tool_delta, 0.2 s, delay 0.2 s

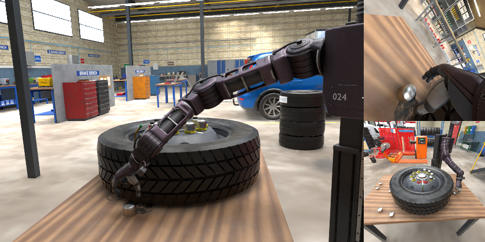R -192 391 908, 5 97 22, -98 0 21, 59, tips 12 4 104, 20 75 105, 5 75 105, -8 34 56, -18 33 50. Base. Camera 463, -1 17 99, 100 3 0

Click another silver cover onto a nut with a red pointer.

R503500510500500500501t500500500i500500500m500500500r500500499l500500499 B500500500
